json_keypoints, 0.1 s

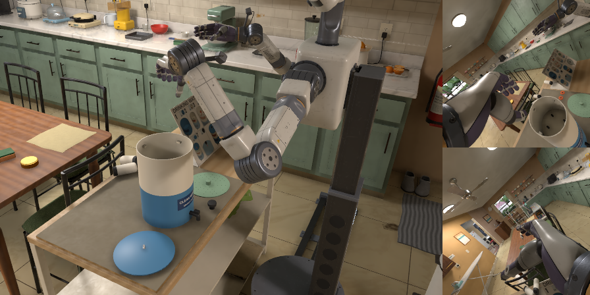R 587 -116 1394, 47 87 -14, 88 -45 14, 96, tips 15 -12 123, 21 106 124, 4 106 125, -13 107 122, -28 104 102. L 395 427 1372, 30 -28 -91, -66 63 -41, 50, tips 15 -14 125, 21 -79 125, 4 -79 125, -13 -80 121, -27 -82 110. Base. Camera -195 1357 1776, 37 -79 -49, -90 -44 3
{"right": {"points": [531.4, -220.9, 1410.8, 536.2, -90.0, 1386.1, 638.6, -142.1, 1402.8], "thumb": [14.9, -12.0, 123.1], "index": [21.1, 105.6, 124.2], "middle": [3.9, 106.3, 125.3], "ring": [-12.6, 106.7, 121.6], "little": [-28.2, 104.4, 102.2]}, "left": {"points": [359.2, 460.6, 1481.7, 371.9, 449.1, 1357.9, 418.0, 405.0, 1386.5], "thumb": [14.8, -14.3, 124.7], "index": [21.3, -79.5, 125.4], "middle": [3.6, -78.9, 125.3], "ring": [-12.7, -80.0, 121.5], "little": [-27.4, -81.7, 109.6]}, "base": [0.0, 0.0, 0.000]}

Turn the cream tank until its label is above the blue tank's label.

{"right": {"points": [530.9, -218.8, 1411.2, 535.7, -87.9, 1386.3, 638.0, -139.9, 1403.1]}, "left": {"points": [358.9, 462.9, 1481.1, 371.7, 451.1, 1357.4, 417.7, 407.1, 1386.0], "thumb": [14.7, -14.4, 124.7], "index": [21.3, -79.4, 125.4], "middle": [3.7, -78.6, 125.3], "ring": [-12.6, -80.0, 121.6], "little": [-27.5, -81.8, 109.5]}, "base": [0.0, 5.6, 0.056]}
